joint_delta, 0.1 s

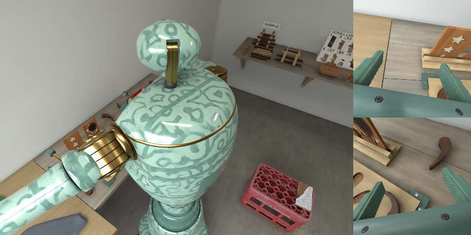R joints 82 33 -118 99 16 -22 -102, 507 -38 878, 46 61 -64, 80 -60 1, 94. L joints 47 79 -90 137 5 -74 -59, 398 330 931, 82 7 -57, 8 -100 -1, 90. Torso joints 370. Base. Camera -262 324 1667, 47 -53 -71, -73 -69 3

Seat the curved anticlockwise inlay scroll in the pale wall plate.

R542435462392553556503500 L500500500500499501500500 B500500500
